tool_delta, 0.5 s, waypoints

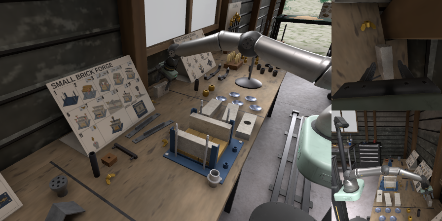R -20 490 1099, -31 92 26, -71 -40 58, 63. Base. Camera 556, 0 52 86, 100 0 0

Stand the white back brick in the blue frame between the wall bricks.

R500499510499500500500
